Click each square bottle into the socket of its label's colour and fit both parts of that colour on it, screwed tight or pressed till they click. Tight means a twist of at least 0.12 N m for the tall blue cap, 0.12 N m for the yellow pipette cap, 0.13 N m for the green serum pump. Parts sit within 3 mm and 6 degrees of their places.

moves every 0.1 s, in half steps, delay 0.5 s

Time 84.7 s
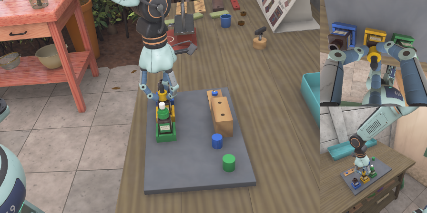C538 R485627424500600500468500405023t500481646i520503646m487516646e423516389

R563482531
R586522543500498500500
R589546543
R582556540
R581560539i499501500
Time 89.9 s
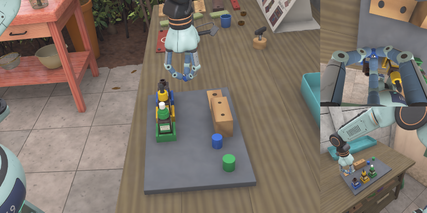C538 R499624443500600500470500405011t500487646i511507646m487507644e432528400

R498500501
hold
Rt500507497i493493496
R500508500
R500518500
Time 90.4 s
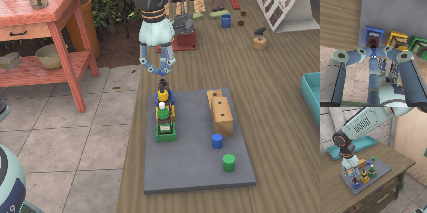C538 R485618442500600500470500405011t500487646i511506646m487507644e423518397

R500522500
R500520500
R498516501
R500514500
R500510500
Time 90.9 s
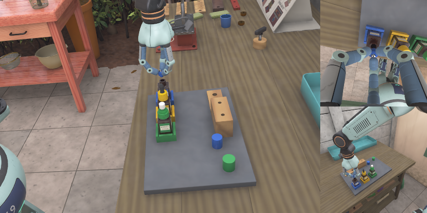C538 R485620443500600500470500405012t500486646i512506646m487508644e423518397

Ri491492494
Rt501509495i489492493m503497498
Rt501510495i488491493m504496498
Ri488491492m505496497
Rt500505498i494495497m503498499
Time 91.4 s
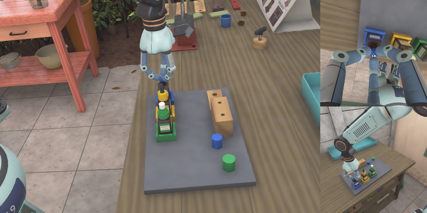C538 R485624443500600500469500405011t500486646i512506646m488507644e424519398

R498502501t500500501i500500501m500501500
R498500501t500498500i502501500m498501500
Rt500496500i503502500m496502501
R500490500m496502500
R500474500
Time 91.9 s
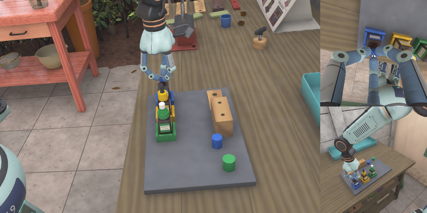C538 R485624443500600500469500405011t500486646i512505646m488507643e424519398

R500470500t500498500i502502500m499500501
Rt500498500i502502500m500500502
Ri502502500m499500502
Rm499501502
Rm498501501
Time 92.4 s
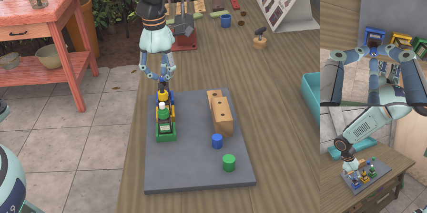C538 R485623443500600500469500405019t500482646i516507647m485509644e424519398

Rt500505500i495498500m503498501
Ri495498500
R502502499t500505500
R500504500t500505500i495498500m505497500
Rt500505500i495498500m505497500
R500502500t500505500i495497500m505497500
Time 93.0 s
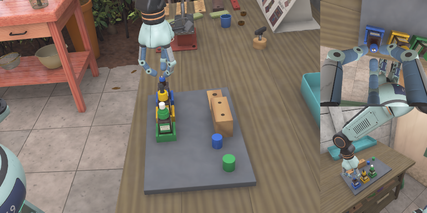C538 R485620443500600500470500405023t500480646i518509647m483510646e423518397

R500502500t500505500i495497500m505497500
R500504500t500505500i495497500m505497500
R500506500t500505500i495497500m505497500
R500508500t500502499i497498498m503498498
R500510500t500505497i494496496m507496496
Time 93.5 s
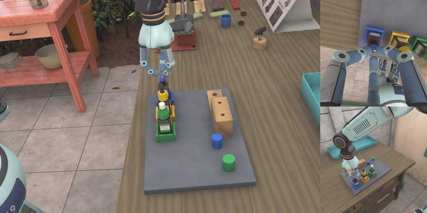C538 R485620443500600500470500405010t500488647i511507647m489507647e423518397

R500512500t500507497i491495495m509495495
R500514500t500507497i490494495m510495495
R500518500
R500522500
R500528500m510495495
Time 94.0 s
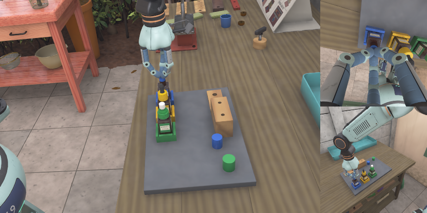C538 R485621443500600500470500405000t500493647i507504648m493504648e424519397

R501532502
R501538502
R504502502500500500500
R502502503
hold
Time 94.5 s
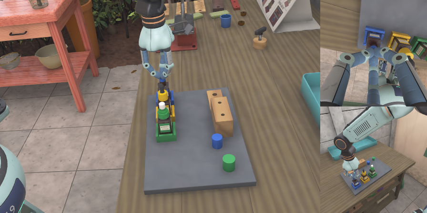C538 R485622443500600500469500405000t500493647i507504647m493503647e424519398

hold
Ri491495495
hold
hold
R499500498501498502500
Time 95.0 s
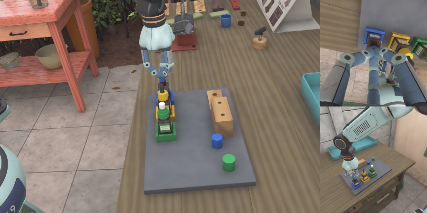C538 R485622443500600500469500405000t500493647i506504647m494504647e424519397

R499494498
R500492500
Rt500508496i490494494m510494494
Ri489494494m511494494
Rt500509496i488493493m512493493
Rt500510495i487493492m513493492
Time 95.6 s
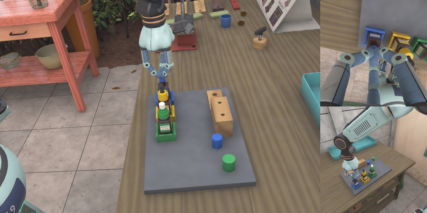C538 R485621443500600501470501405000t500493647i506503647m494504647e424518397

R500486497500490500500t500506496i492495494m509495494
R502466496500474500500t500493499i504502498m497502498
R514456478500446500500t500482499i515508499m485508499
R530456452500416500500t500481500i517510500m483510500
R540474435500400500500
R544498430500392500500
R542514431500388500500
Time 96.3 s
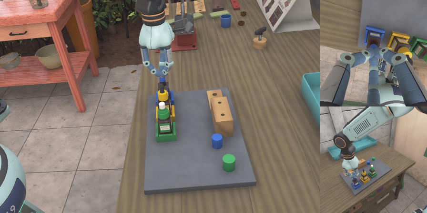C538 R485619442500600501473501404000t500493647i506504647m494504647e423518397

R541522433499388498500
R539524436499388498500
R538526439499388498500
R540530438500388500500
R537532438500390500500
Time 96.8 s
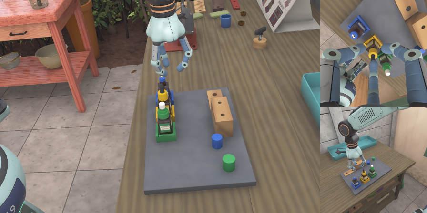C538 R493612430499600501547501412036t500474646i522513647m478513647e424516391

R539534436499388498500
R539536436499390498500
R540540435499394498500
R537544438500400500500
R530542452500420500500
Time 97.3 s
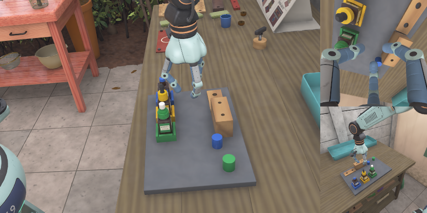C538 R503617415500600501599500486038t500473646i524513647m477513647e430521385

R519532472499448498500
R508520487499472498500
hold
hold
R499518498
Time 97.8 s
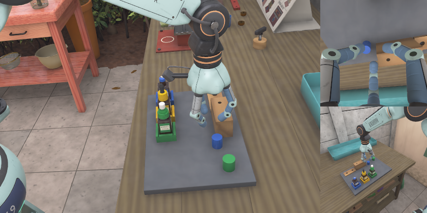C538 R515629396499600501557500582038t500473646i524513647m477514647e439529379

R499534498
R500538500
R500530500
R500518500
hold
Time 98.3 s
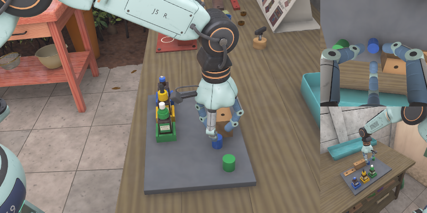C538 R517633392500600501535500594038t500473646i524513647m477513647e441532378

hold
hold
Rt500505500i495498500m505497500
hold
Rt500505500i495497500
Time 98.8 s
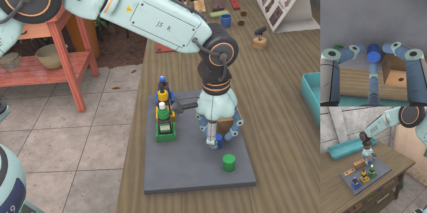C538 R517641392500600500536500593038t500473646i524513647m477513647e444536378

Rt500505500i495497500m505497500
Rt500505500i495497500m505497500
Rt500505500i495497500m505497500
Rt500501500i499499499m502499499
Rt500504497i494496496m507496496
Rt500508495i489493493m512493493
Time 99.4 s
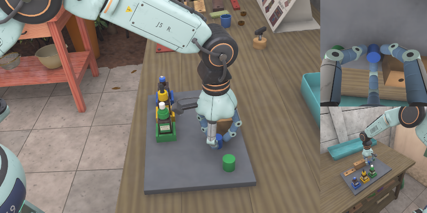C538 R517641392500600500536500593027t500478646i519511647m481511647e444536378

Rt500511495i485492493m514491492
Rm514492493
Ri487494494
hold
hold
R500480500500492500500
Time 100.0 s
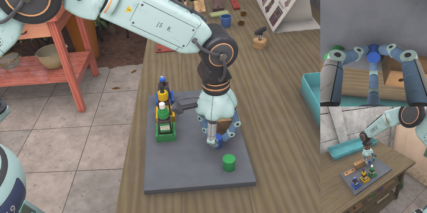C538 R517641392500600500536500593021t500481646i516509646m484509647e444536378

R500456500500480500500
R498426501499460498500
R495406506500442500500
R490398514500430500500
R487398524500420500500
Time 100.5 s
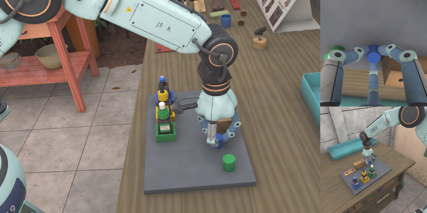C538 R517641392500600500535500594020t500482646i516509646m484509647e444536378

R475408542498412501500
R464430560498408501500
R453464579500406500500
R447496588501408502500
R445512592500408503500
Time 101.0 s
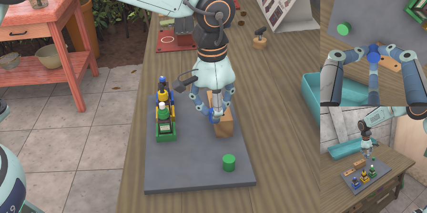C538 R516618394501600500487500599020t500482646i516509646m484509647e437527378

R443516593501408502500
R442516592501412502500
R444516591500416500500
R447520585500426500500
R453522576503438500500
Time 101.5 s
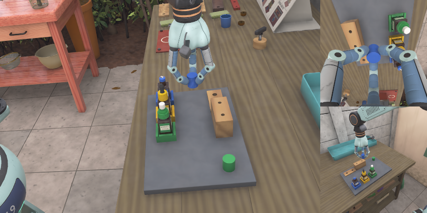C538 R504607413500600500416500554020t500482646i516509646m484509647e427518383

R467520555503458500500
R482516530501476502500
R492510513500488500500
R498504504
hold
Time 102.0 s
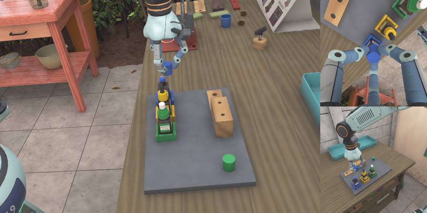C538 R488612436500600500402500481020t500482646i515509646m484509647e422516392

R500500500501502502500
hold
Ri487494493m514491492
R502502499
R500514500
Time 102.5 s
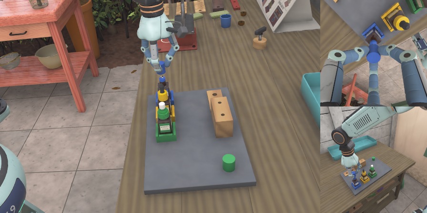C538 R485615443500600500407500464020t500482646i515509646m484509647e421516396

R500526500
R500530500
R500528500
R500522500
R500516500
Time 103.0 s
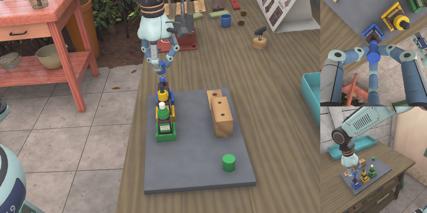C538 R485615443499600501406500465020t500482646i515509646m484509647e422517396

R500510500
hold
hold
hold
R500498500500506500500t500512494i486493492m516491491
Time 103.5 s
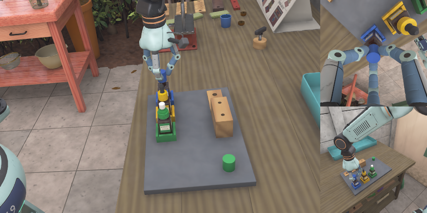C538 R485622443499600500406500465020t500482646i515509646m484509646e424519397

R500500500500546500500t500513494i484492492m518490490
R500502500500588500500
R500504500500606500500i484492491
R500504500500610500500
R498506501498610501500
R498504501498612501500
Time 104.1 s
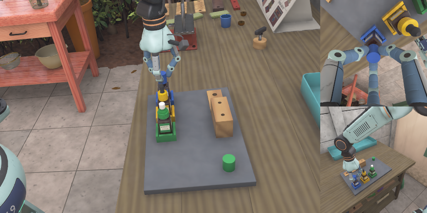C538 R485623443499600500406500467020t500482646i515509646m484509646e424519398

R500504500500612500500
R500504500500610500500
R500502500500610500500
R500504500498612501500
R500504500500610500500
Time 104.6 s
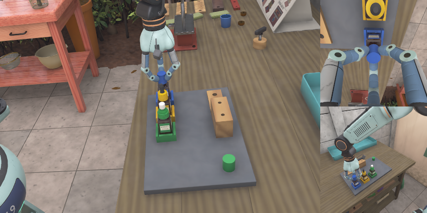C538 R485624443500600501417500555019t500482646i515509646m484509646e424519398

R500502500500612500500
R500502500501608502500
R500504500501610502500
R500504500500612500500
R500504500500610500500
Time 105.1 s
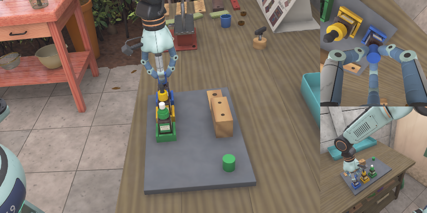C538 R485624443500600500505500600019t500482646i515509646m484509646e424519398

R500502500500610500500
R500502500500610500500
R500504500500610500500
R500504500500610500500
R500502500500610500500
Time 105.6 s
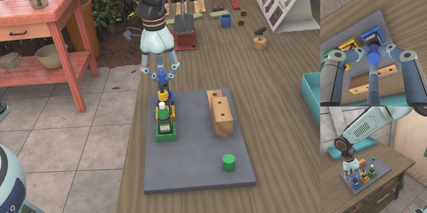C538 R485624443500600500589500546019t500482646i515509646m484509646e424519398

R500502500500610500500
R500504500500612500500
R500504500500612500500i483493492m517488490
R500502500500610500500
R500502500500610500500
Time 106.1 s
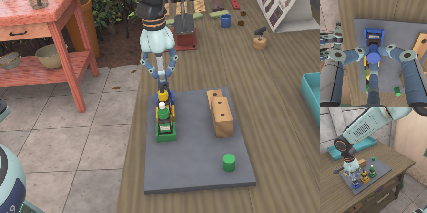C538 R485624443500600500585500448019t500482646i515509646m484509646e424519398

R499504498500612500500
R499504498500602500500
R500504500500566500500
hold
hold
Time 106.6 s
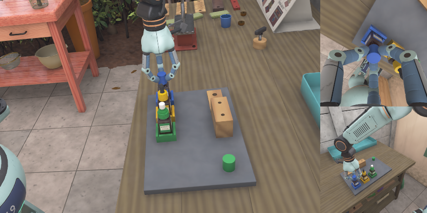C538 R485624443500600500499500400020t500482646i515509646m484509646e425520398

hold
R500500500t500507497i492496496m509494495
R498500501500494500500t500499500i499500500m501500500
R498500501500482500500t500498500i502501500m498501500
R500500500500466500500t500496500i503502500m497502500
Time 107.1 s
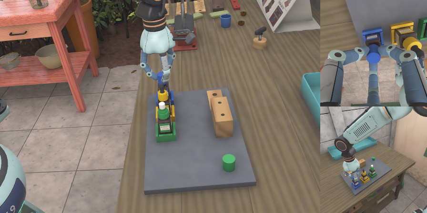C538 R485624443500600501434500425019t500482646i515509646m484509646e425519398

R500500500500436500500t500494500i505503500m495503500
R500500500500406500500t500494500i506503500m495504500
R500500500500394500500t500497500i504502500m497503500
R500500500500390500500m499501500
R500500500500392500500
R500500500500390500500
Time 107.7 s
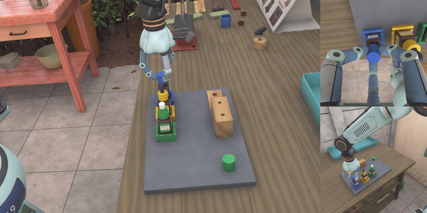C538 R485624443500600500445500417024t500479646i517510646m482509647e424519398

R500500500500390500500
R500500500500392500500
R500500500500392500500
R500500500501392502500
R500500500501392502500
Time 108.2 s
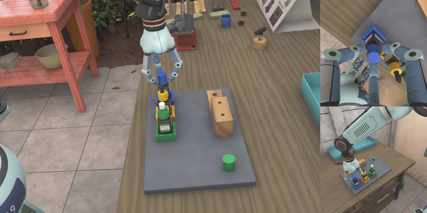C538 R485624443500600500536500407035t500475646i522513646m478513647e424519398

R500500500500388500500
R500500500500390500500
R500500500500390500500
R500500500500392500500
R500500500500392500500
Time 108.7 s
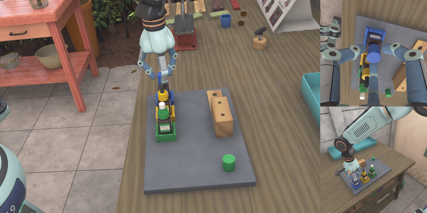C538 R485624443499600500598501481035t500475646i522513646m478512647e424519398

R500500500500392500500
R500500500500392500500
R500500500500390500500
R500500500500390500500
R500500500500392500500
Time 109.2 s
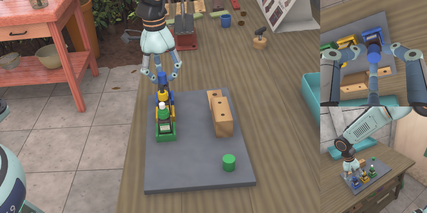C538 R485624443500600500566500575035t500475646i522513646m478512647e424519398

R500500500500390500500
R500500500500388500500
R500500500500390500500
R500500500500392500500
R500500500500390500500
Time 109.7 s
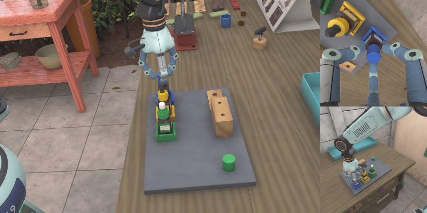C538 R485624443500600500471500596035t500475646i522513646m478512647e424519398

R500500500500390500500
R500500500502398499500
R500500500502436499500
hold
hold
